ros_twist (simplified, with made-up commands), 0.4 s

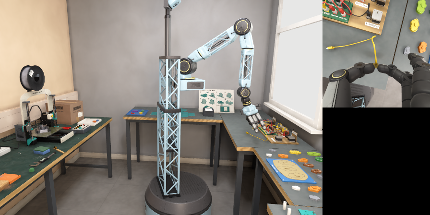R 502 -322 135, 34 -10 -94, -12 -99 6, 6, tips 0 -16 159, 30 95 177, 0 13 161, -30 95 177. Base. Camera -506 -1774 635, 19 96 -21, 98 -19 0

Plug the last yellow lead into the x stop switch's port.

twist: {linear: {x: 0.044, y: -0.025, z: 0.023}, angular: {x: -0.06, y: -0.21, z: -0.12}}
gripper: {position: 0.000}
thumb: {thumb_x: 0.000, thumb_y: 0.003, thumb_z: -0.002}
index: {index_x: 0.000, index_y: 0.000, index_z: 0.000}
middle: {middle_x: 0.000, middle_y: -0.005, middle_z: -0.003}
ring: {ring_x: 0.000, ring_y: 0.000, ring_z: 0.000}
cmd_vel: {linear: {x: 0.000, y: 0.000}, angular: {z: 0.000}}
